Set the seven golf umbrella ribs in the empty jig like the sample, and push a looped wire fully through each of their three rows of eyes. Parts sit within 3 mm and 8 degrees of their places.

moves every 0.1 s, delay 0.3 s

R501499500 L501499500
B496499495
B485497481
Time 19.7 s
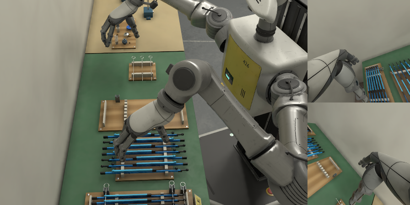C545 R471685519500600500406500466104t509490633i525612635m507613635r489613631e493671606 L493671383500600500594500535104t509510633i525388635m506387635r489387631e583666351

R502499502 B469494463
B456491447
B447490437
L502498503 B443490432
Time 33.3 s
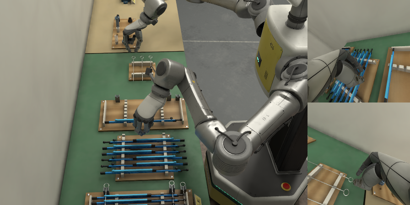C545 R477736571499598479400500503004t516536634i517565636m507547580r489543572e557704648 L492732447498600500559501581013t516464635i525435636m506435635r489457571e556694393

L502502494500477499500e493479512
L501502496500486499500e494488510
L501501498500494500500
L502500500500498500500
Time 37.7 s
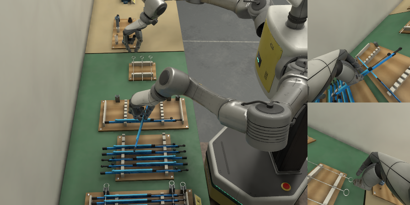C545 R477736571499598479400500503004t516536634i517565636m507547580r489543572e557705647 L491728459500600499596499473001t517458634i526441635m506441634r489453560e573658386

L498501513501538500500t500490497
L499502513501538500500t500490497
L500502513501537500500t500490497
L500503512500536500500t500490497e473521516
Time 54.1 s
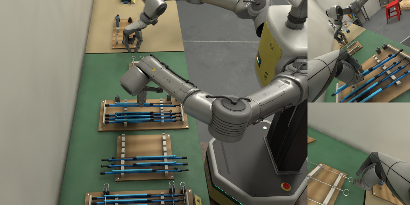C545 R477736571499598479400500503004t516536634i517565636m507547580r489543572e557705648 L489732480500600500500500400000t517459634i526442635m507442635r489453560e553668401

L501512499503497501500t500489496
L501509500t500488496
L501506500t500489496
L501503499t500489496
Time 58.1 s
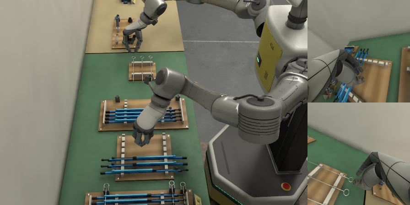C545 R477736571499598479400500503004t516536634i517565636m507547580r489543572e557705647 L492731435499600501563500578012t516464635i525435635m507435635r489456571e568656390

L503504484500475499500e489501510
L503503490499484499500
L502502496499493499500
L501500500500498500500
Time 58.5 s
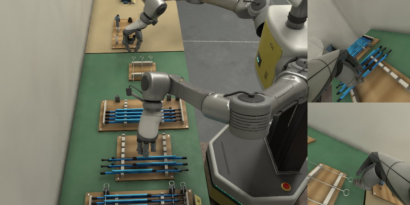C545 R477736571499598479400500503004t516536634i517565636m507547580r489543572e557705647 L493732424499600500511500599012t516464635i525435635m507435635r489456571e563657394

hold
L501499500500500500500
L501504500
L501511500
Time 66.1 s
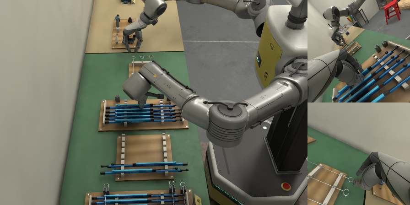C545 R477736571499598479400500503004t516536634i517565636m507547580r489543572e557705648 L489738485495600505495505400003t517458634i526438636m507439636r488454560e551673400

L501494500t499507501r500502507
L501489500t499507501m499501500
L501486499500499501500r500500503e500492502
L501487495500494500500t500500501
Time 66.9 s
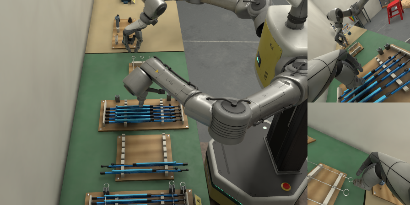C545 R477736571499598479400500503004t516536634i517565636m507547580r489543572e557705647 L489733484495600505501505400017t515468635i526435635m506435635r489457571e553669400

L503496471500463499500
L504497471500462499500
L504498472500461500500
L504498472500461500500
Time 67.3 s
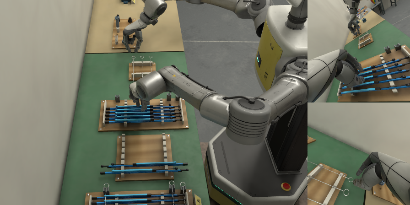C545 R477736571499598479400500503004t516536634i517565636m507547580r489543572e557705648 L489731474495600502542504410013t516465635i526435635m506435635r489457571e562661393

L503498471500460500500
L502498471501460500500
L502498471501461500500
L502499471500461499500e500502499
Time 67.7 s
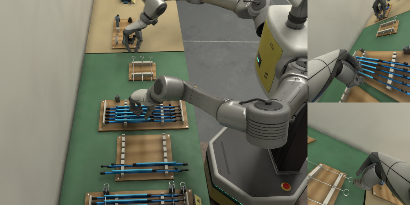C545 R477736571499598479400500503004t516536634i517565636m507547580r489543572e557705647 L490731464495600499579503439013t516465635i526435635m506435635r489457571e572656387

L502499470500461499500e496497504
L502499471500461499500
L503499470500460499500
L503500470500460499500
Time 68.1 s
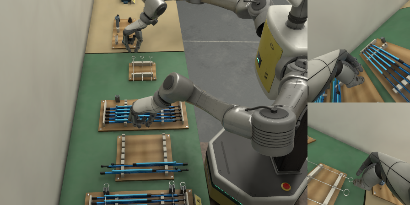C545 R477736571499598479400500503004t516536634i517565636m507547580r489543572e557705647 L491730450497600498600503497013t516465635i526435635m506435635r489457571e575659383

L503501470500461499500
L503501471500461499500e485497512
L503501471500461499500e485495513
L502501471499460499500
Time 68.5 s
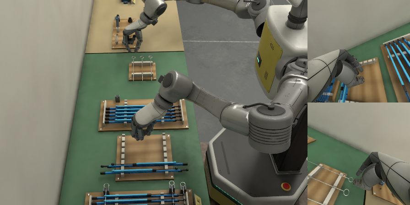C545 R477736571499598479400500503004t516536634i517565636m507547580r489543572e557705647 L492730438499600499587501550013t516465635i526435635m506435635r489457571e574658385

L503502471500461499500
L503502472500463499500
L503502475500467499500
L503503481500473499500
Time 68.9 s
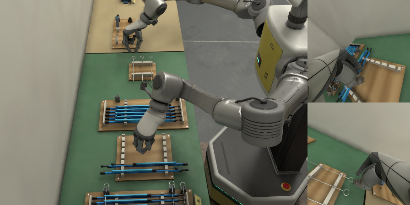C545 R477736571499598479400500503004t516536634i517565636m507547580r489543572e557705647 L493731426499600500548501588013t516465635i526435635m506435635r489457571e569657388

L502504487500480499500
L502503493499489500500
hold
hold
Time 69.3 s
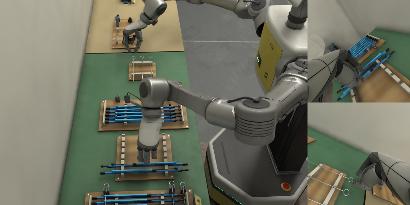C545 R477736571499598479400500503004t516536634i517565636m507547580r489543572e557705647 L493732417500600501507499600013t516465635i526435635m506435635r489457571e566659391

L501499500
L500501500
L500507500e496501503
L501514501501500500500
L501514501
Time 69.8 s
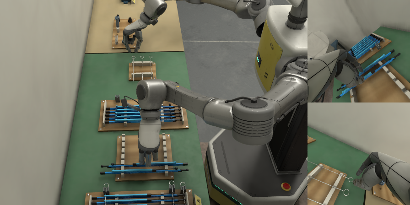C545 R477736571499598479400500503004t516536634i517565636m507547580r489543572e557705648 L494733415499600500500500600013t516465635i526435635m506435635r489457571e565659391

L501512500
L501506500
L502503500t501497500i500501500m500501500
L502503499t501494500i500505500m500503501
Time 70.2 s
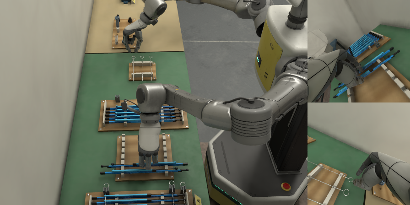C545 R477736571499598479400500503004t516536634i517565636m507547580r489543572e557705647 L493737416500600500500500600013t516465635i526435635m506435635r489457571e564660392

Lt501494500
Lt501494500i500505500m501503501
L501501499t500499500i500505500m501498501
Li500505500
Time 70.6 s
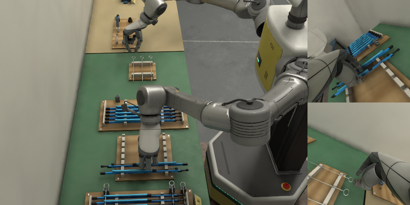C545 R477736571499598479400500503004t516536634i517565636m507547580r489543572e557705647 L493739416500600500501500600008t516462635i526436635m506439634r489457571e563661392

L501500499t501494498i499501499m500501499
L501497499t501489497i499502499m500503499r500499498
L501492499t502485495i498504498m499505498r500500497
L501485500t502486496i499506498r500500497
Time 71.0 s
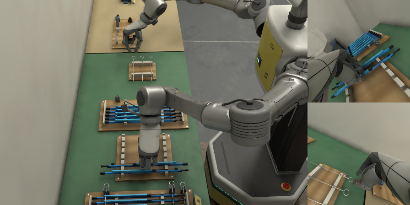C545 R477736571499598479400500503004t516536634i517565636m507547580r489543572e557705647 L493739415500600500501500600003t517460635i526442636m507441635r489457571e563661392

L501481500t501488496m499506497r500500497
L501479500t501488496r500500497
L500480501500501500500t501488496r500500497
L500484505500507500500t501488496r500499497
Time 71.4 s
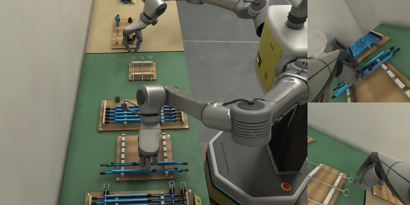C545 R477736571499598479400500503004t516536634i517565636m507547580r489543572e557705647 L493737415500600501500499600000t517457635i526440636m507441635r489457568e564660391

L500490511500513500500t501488496r500499497
L500495518500522500500t501488496r500499497e503496499
L499497524500529500500t501488496i498507497r500499497e505496498
L499497528500534500500t501488496
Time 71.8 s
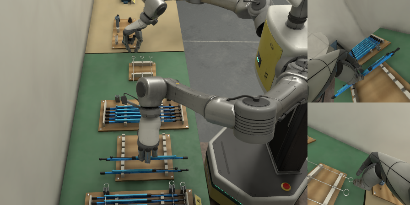C545 R477736571499598479400500503004t516536634i517565636m507547580r489543572e557705647 L493729416500600501504499600000t517457635i526441636m506441635r489456564e566657391

L499497530500537500500t501488496r500499499
L499497531500538500500t501488496r500499499
L499498531501539500500t501488496
L499499531501539501500t501488496e509502492
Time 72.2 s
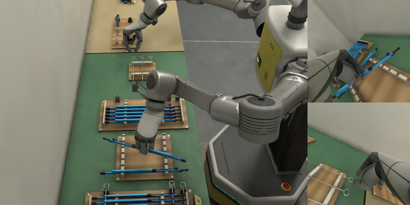C545 R477736571499598479400500503004t516536634i517565636m507547580r489543572e557705647 L493728425500600500540500591000t517457635i526441636m506441635r489455561e568656390

L499499531501539501500t500488496e508502493
L499499532501539500500t500488496e505504495
L499500531501538500500t500488496e504504496
L498500531502538500500t500488496e503503497
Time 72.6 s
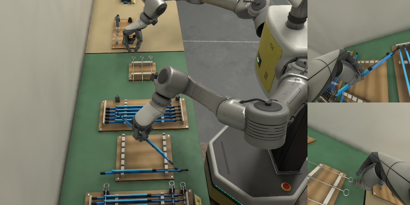C545 R477736571499598479400500503004t516536634i517565636m507547580r489543572e557705647 L492728437501600499582500557000t517457635i526441635m506441635r489454560e572657387

L498500531502539501500t500488496e500502499
L498500531501539501500t500489496
L498500531501539500500t500489496
L498501531501538500500t500488496
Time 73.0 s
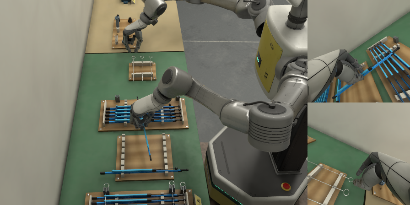C545 R477736571499598479400500503004t516536634i517565636m507547580r489543572e557705647 L491728450501600499600499507000t517457635i526441635m506441635r489454560e574658385

L498500531502538500500t500488496i499506498
L498501532501539500500t500488496
L498501531501539500500t500488496
L498502531501538500500t500488496
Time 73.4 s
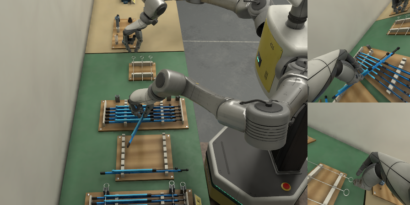C545 R477736571499598479400500503004t516536634i517565636m507547580r489543572e557705647 L490728461501600499592499460000t517458635i526441635m506441635r489454560e571657387

L499502531501538500500t500488496
L499502530501537501500t500488496
L500503527501533500500t500488496e470522525
L500504522501526500500t500488496
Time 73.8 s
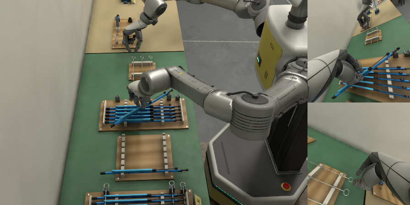C545 R477736571499598479400500503004t516536634i517565636m507547580r489543572e557705647 L489729476500600499552499415000t517458635i526441636m506441635r489454560e562658394

L500504516500519500500t500489496
L500502508500511500500t499489496
L501500502500504500500t499489496
Lt499489497
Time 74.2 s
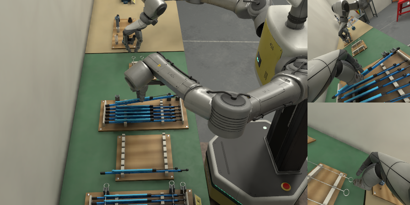C545 R477736571499598479400500503004t516536634i517565636m507547580r489543572e557705647 L489731486500600500513500401000t517458635i526441636m506441635r489454560e551666403

Lt499488497
L501500499t499488497
L501506498503500502500t499488496
L502511497506500503500t499488496
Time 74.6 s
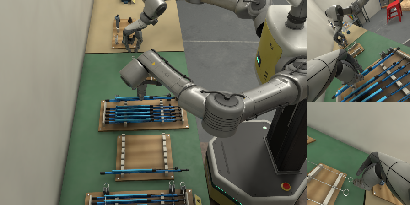C545 R477736571499598479400500503004t516536634i517565636m507547580r489543572e557705648 L489732489500600500499500400000t517458635i526441635m506442635r489454560e549668405

L502512497t499488496
L502510498502500501500t499489496
L501508500t499489496
L501506500t499488496
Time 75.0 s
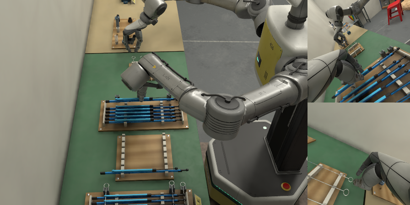C545 R477736571499598479400500503004t516536634i517565636m507547580r489543572e557705648 L489734489498600504499504400000t517458635i526441636m506442635r489454560e550670403

Lt499488496
L501501500t499491497i499505498m500504498
L501501500t500497499i500502499m500502499
L501501500t500501500i500499500m500499500
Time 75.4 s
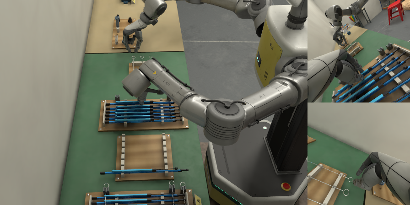C545 R477736571499598479400500504004t516536634i517565636m507547580r489543572e557705648 L489738489497600506499506400000t517458635i526441636m506442635r489454560e550673402

L501501500
Lt500502500
L501500500i500499499m500500499
L501499500t499505500i500497499m500497499
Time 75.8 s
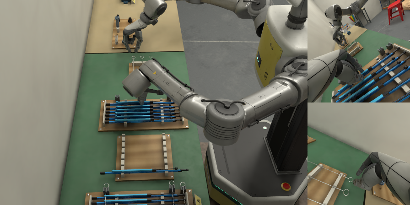C545 R477736571499598479400500503004t516536634i517565636m507547580r489543572e557705648 L489738489497600506499506400001t517458635i526440636m507440635r489454560e550673402

L501498500t499509500i500494500m500494500r500501503
L501497500i500496500r500501506
L501494500t498509501i499499501m500498501r500501507
L501492499t498509501r500501506
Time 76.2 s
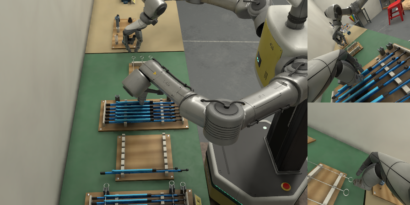C545 R477736571499598479400500503004t516536634i517565636m507547580r489543572e557705648 L489739489497600506499506400003t517458634i526438635m507439635r489454560e550673403

L501489499i500501500m500501500r500501505e499493503
L501487498r500501504
L501487492t500498501
L502490482t501496500
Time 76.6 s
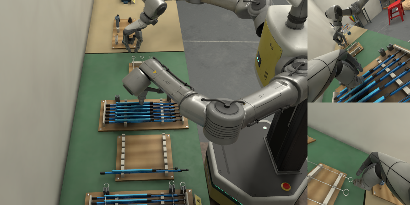C545 R477736571499598479400500503004t516536634i517565636m507547580r489543572e557705648 L489737489497600506499506400014t516465634i525434636m507434635r489455567e550673403

L502492469t501495500
L502495460499500499500
L502496453e515502483
L502497450e517499483
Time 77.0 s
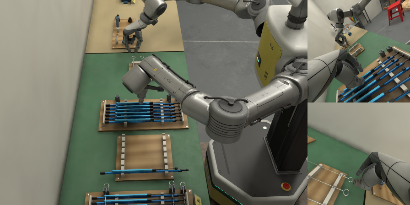C545 R477736571499598479400500503004t516536634i517565636m507547580r489543572e557705647 L489732486497600506499506400016t516467635i526435635m507435635r489456571e552670401

L503497448498500500500
L503498447498500499500
L502498448498500499500
L502499448e513501489
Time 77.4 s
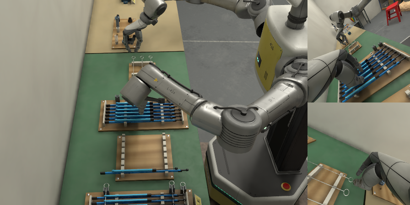C545 R477736571499598479400500503004t516536634i517565636m507547580r489543572e557705648 L489731468498600505499505400013t516464634i526435635m507435635r489456571e559670393

L502500448498500499500
L502499448
L502500448498500499500
L503502449
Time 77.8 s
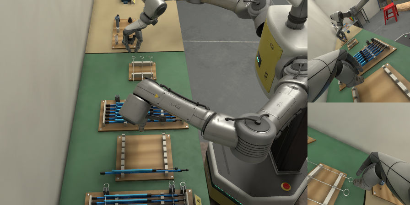C545 R477736571499598479400500503004t516536634i517565636m507547580r489543572e557705648 L490730446498600503499503400013t516464634i526435635m507435635r489456571e567671386

L503502452e504501497
L502503456498500499500
L501503466
L502505475
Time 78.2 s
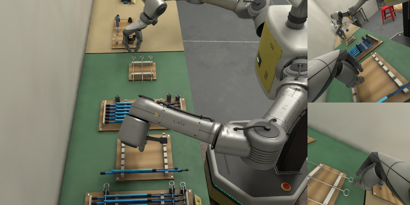C545 R477736571499598479400500503004t516536634i517565636m507547580r489543572e557705648 L490731425499600502499502400013t516464634i526435635m507435635r489456571e572672382

L501503487
hold
L501499501
hold
